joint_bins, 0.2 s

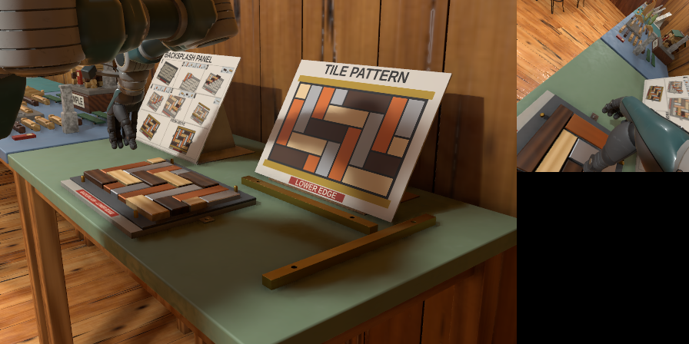R joints 92 4 -107 73 95 -48 4, 556 175 933, -8 -16 -98, 42 89 -17, 92, tips 15 -8 124, 21 98 125, 4 100 125, -12 101 122, -28 88 109. Torso joints 717. Base. Camera -379 -698 1232, 84 46 -29, 47 -88 -2

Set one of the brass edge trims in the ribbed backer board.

134 142 124 146 119 131 150 190 128 134 128 128 121 128 128 123 128 128 123 128 129 134 128 128 128 128 128
